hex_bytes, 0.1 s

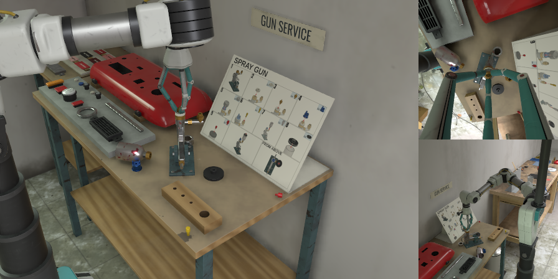R -91 647 1184, 0 100 -1, 99 0 -14, 11, tips 0 -12 199, 11 7 199, -10 6 199. Base. Camera 814, 0 54 84, 100 0 0

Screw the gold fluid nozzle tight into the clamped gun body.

8008008007F5816AB9FFF800800800800800800800800800800800800
